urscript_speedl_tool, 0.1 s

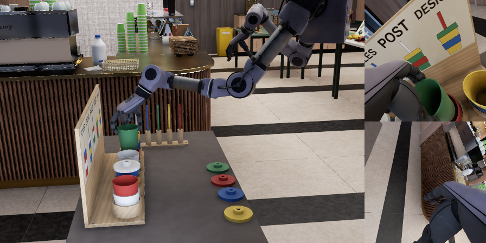R 279 335 2100, 23 95 21, -87 10 49, 96, tips 15 -12 123, 26 105 124, 5 106 125, -16 106 122, -40 102 103. L -214 497 1505, 0 100 0, 96 0 26, 71, tips 15 -5 125, 24 -90 125, 5 -91 125, -12 -42 56, -28 -40 51. Base. Camera 670, -1 30 95, 100 2 0

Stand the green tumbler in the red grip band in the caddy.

speedl(in_tool([0.000, 0.000, 0.000, 0.00, 0.00, 0.00]), a=5) # right
rq_move(0) # right
set_thumb([0.000, 0.000, 0.000]) # right
set_index([0.000, 0.000, 0.000]) # right
set_middle([0.000, 0.000, 0.000]) # right
set_ring([0.000, 0.000, 0.000]) # right
set_little([0.000, 0.000, 0.000]) # right
speedl(in_tool([-0.001, -0.001, 0.146, 0.00, 0.00, 0.00]), a=5) # left
rq_move(106) # left
set_thumb([0.000, 0.000, 0.000]) # left
set_index([0.000, 0.000, 0.000]) # left
set_middle([0.000, 0.000, 0.000]) # left
set_ring([0.000, 0.000, 0.000]) # left
set_little([0.000, 0.000, 0.000]) # left
set_base([0.000, 0.000, 0.00])
